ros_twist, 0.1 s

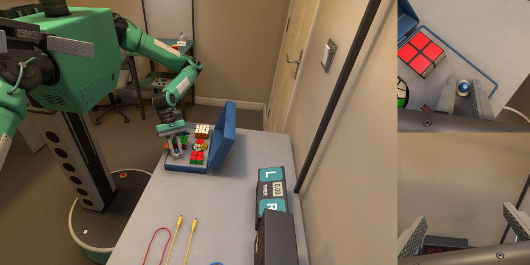R 439 -441 582, 100 -6 -7, -3 -93 36, 110. L 438 -64 64, 35 -48 -80, -81 -58 0, 21. Base. Camera 680 -664 660, -19 77 -61, 97 23 -1

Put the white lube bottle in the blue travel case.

right_twist: {linear: {x: 0.000, y: 0.000, z: 0.000}, angular: {x: 0.00, y: 0.00, z: 0.00}}
right_gripper: {position: 0.110}
left_twist: {linear: {x: 0.004, y: 0.001, z: -0.027}, angular: {x: 0.00, y: 0.00, z: 0.00}}
left_gripper: {position: 0.018}
cmd_vel: {linear: {x: 0.000, y: 0.000}, angular: {z: 0.00}}
